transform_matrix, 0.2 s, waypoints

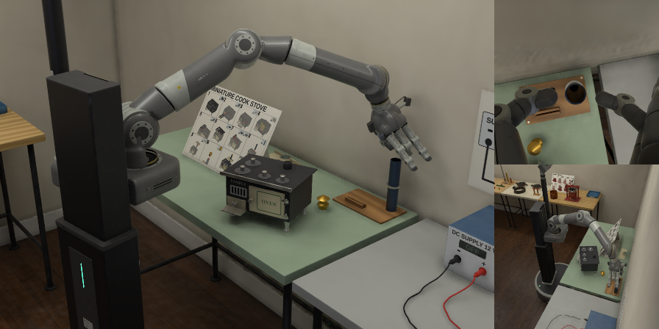R 735 -471 218, 38 -18 -91, -40 -92 2, 50, tips 0 -38 160, 30 116 165, 0 36 162, -30 125 157. Base. Camera -1056 -1434 1057, 68 61 -41, 67 -74 0
matrix: 0.836 -0.398 0.378 0.735 -0.354 -0.917 -0.183 -0.471 0.419 0.019 -0.908 0.218; gripper: 0.050; thumb: 0.000 -0.038 0.160; index: 0.030 0.116 0.165; middle: 0.000 0.036 0.162; ring: -0.030 0.125 0.157
base: 0.000 0.000 0.000

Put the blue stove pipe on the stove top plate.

matrix: 0.834 -0.398 0.382 0.735 -0.353 -0.917 -0.184 -0.472 0.423 0.019 -0.906 0.217; index: 0.030 0.122 0.159; ring: -0.030 0.126 0.156
